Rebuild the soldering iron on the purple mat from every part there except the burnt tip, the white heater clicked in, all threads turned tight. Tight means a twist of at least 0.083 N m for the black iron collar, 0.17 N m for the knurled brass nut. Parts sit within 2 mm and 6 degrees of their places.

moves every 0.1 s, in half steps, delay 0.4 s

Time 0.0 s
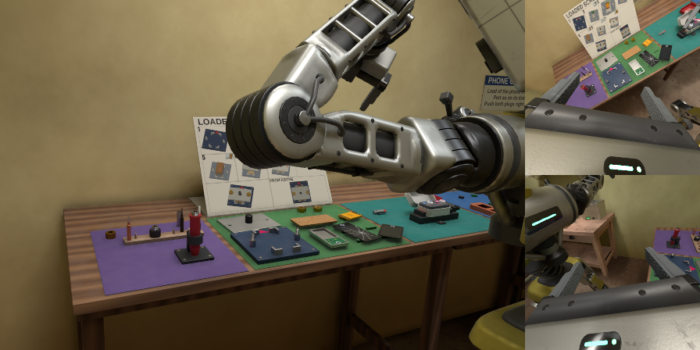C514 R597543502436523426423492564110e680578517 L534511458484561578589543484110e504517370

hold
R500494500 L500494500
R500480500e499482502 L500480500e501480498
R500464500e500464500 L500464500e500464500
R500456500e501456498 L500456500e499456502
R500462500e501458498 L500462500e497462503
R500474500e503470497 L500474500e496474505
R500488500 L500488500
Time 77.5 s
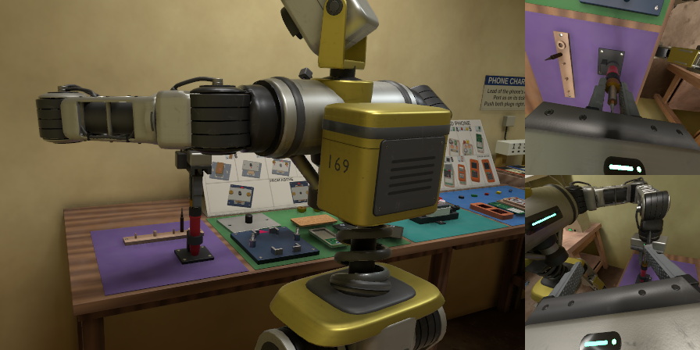C514 R511533504442524422419492558110e592568525 L464581492500600500525500403024e416526439

L500504500500610500500
L500504500502608501500
L502504501500608500500
L502504501500608500500
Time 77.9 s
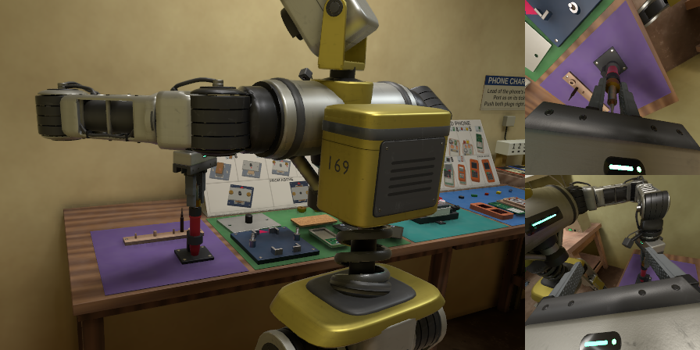C514 R511533504442524422419492558110e592568525 L464581492500600501449500414024e415525438

L502504501500608500500e498494499
L500504500500608500500
L502504501500602500500
L502504501500566500500
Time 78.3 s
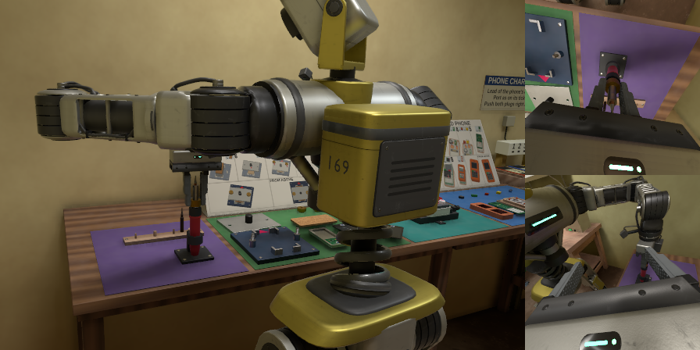C514 R511533504442524422419492558110e592568525 L464581492500600500403500475024e415525438

hold
hold
hold
L500500500
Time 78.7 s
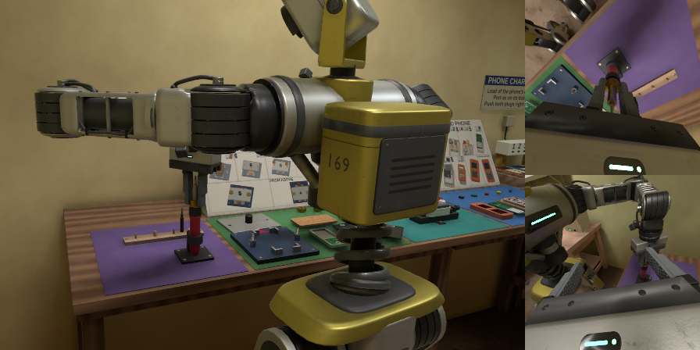C514 R511533504442524422419492558110e592567524 L464581492501600500411500546024e415524438

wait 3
L502502501500488500510
L502504501500470500500
L500504500500438500500
L500500500500410500500
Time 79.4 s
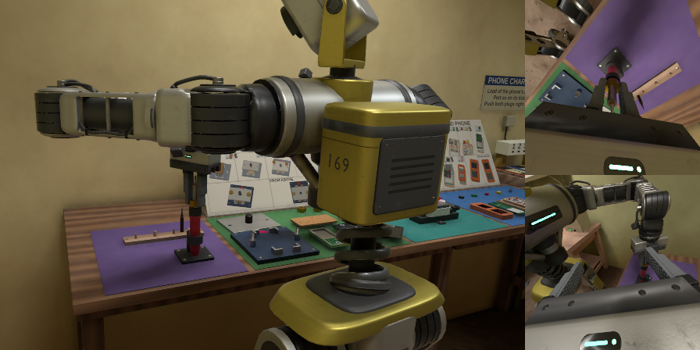C514 R511533504442524422419492558110e592567524 L464581492501600500414500550024e415524438

L500498500500398500500
L500500500500394500500
L500500500500394500500
L500500500500394500500
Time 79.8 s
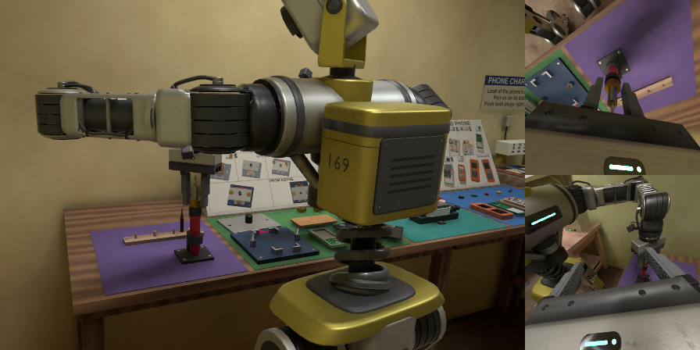C514 R511533504442524422419492558110e592567525 L464581492501600500402500520034e415524438

L500500500500394500500e500500500
L500500500500394500500
L499500502500394500500
L500500500500394500500
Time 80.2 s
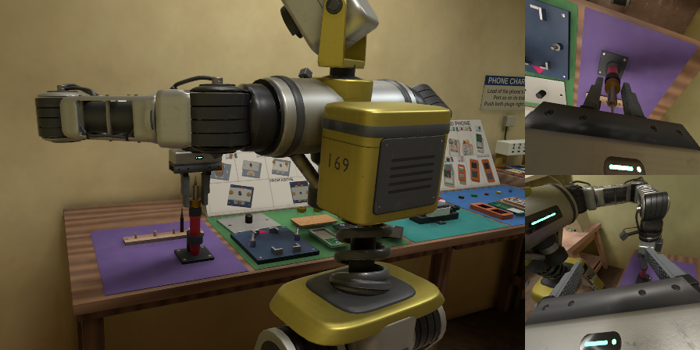C514 R511533504442524422419492558110e592567524 L464581492500600501416500445034e416526438

L500500500500394500500
L500500500500394500500e498500499
L500500500500394500500
L500498500500394500500
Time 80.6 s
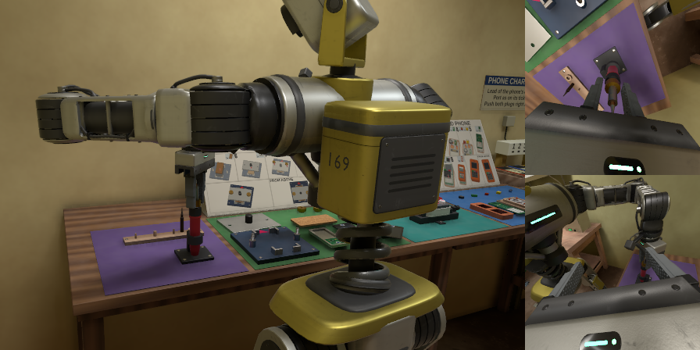C514 R511533504442523422419492558110e592567524 L464581492500600500479500402034e416526439

L500498500500394500500
L500500500500394500500
L500500500500394500500
L500500500500394500500e498498499
